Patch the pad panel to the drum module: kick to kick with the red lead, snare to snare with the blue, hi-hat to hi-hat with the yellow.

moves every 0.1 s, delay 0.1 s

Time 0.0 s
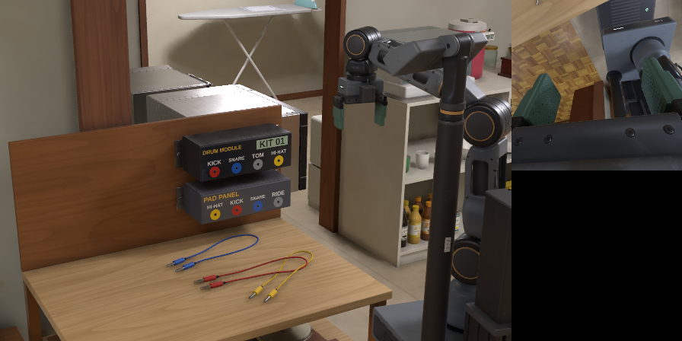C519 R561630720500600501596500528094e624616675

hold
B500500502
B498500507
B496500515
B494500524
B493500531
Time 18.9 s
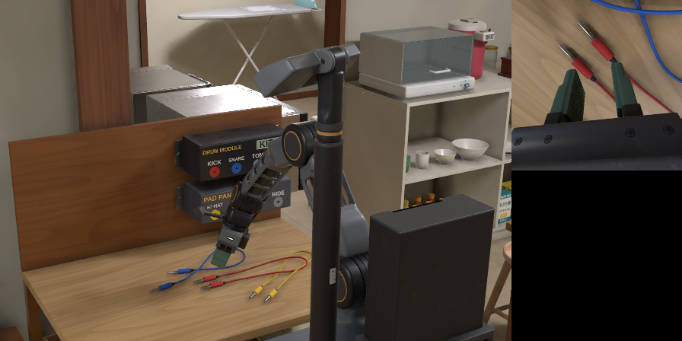C519 R476730739462592501503500600034e528630682

R516505500500467501500
R514504500500473501500
R510503499500481500500
R506502499501488500500
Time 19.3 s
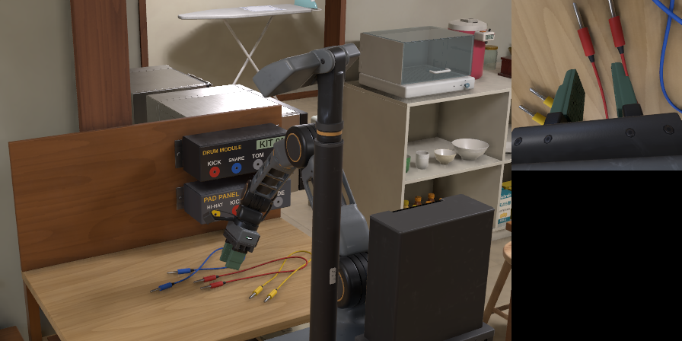C519 R482731739464592484460500592034e530633688

hold
R501500500500499500500
hold
hold
R493503497498500503500
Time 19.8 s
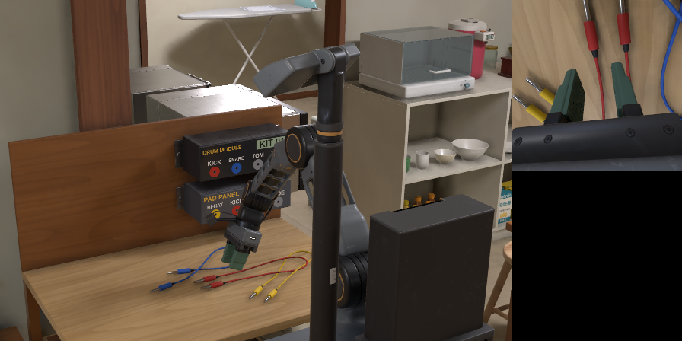C519 R483732739465592482453500588034e530633689

R487507492496499507500
R482511489495499509500
R482514489495499509500
R486516491496499508500
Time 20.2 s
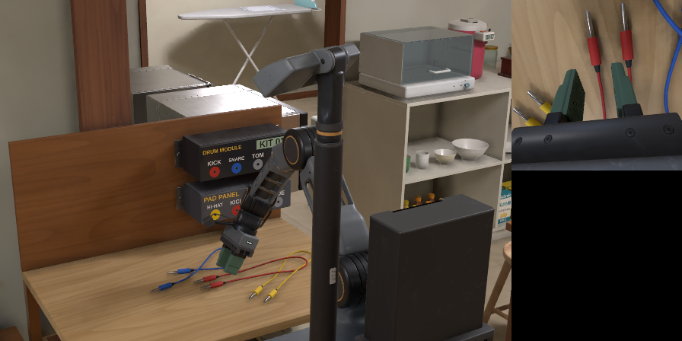C519 R479734736458588477452500588034e528635691

R492515495497500505500
R496512497
R498509499499500501500
hold
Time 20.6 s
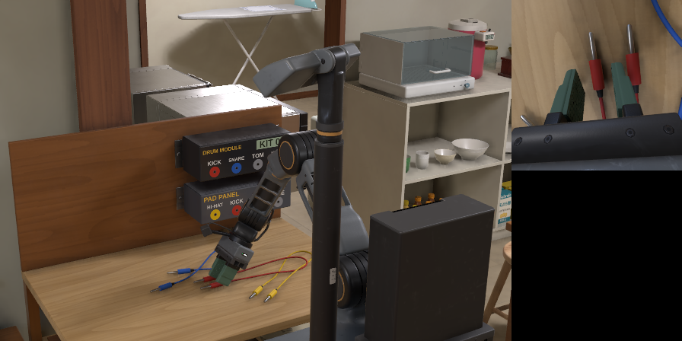C519 R474741734452583473452500588034e526639694

hold
R500501500
R500501500500500500466
hold
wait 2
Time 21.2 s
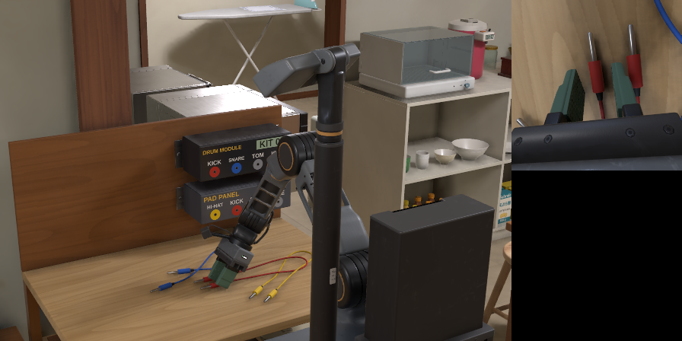C519 R474742734451583473452500588034e526640695

hold
hold
hold
hold
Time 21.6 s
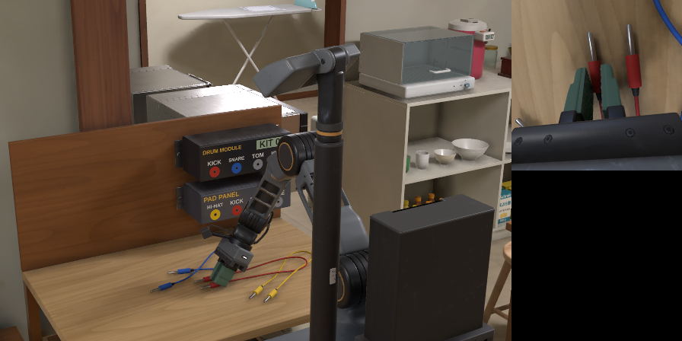C519 R474742734451583473452500588013e526640695

hold
hold
R502491505500505500500
R504482512500511500500
R507475522500519500500
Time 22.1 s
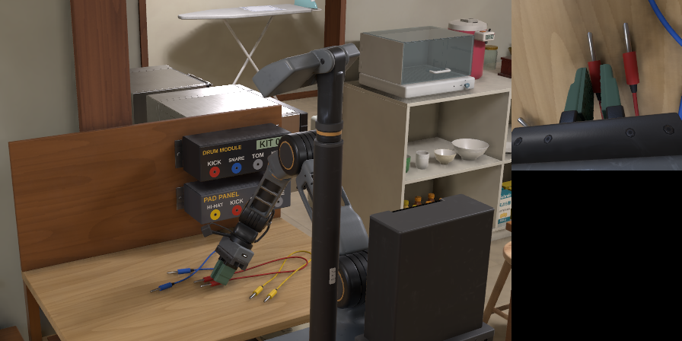C519 R475739735450583475456500590012e526639694

R509476531500526500500
R512476538500532500500
R514477541500535499500
R515478542500536499500
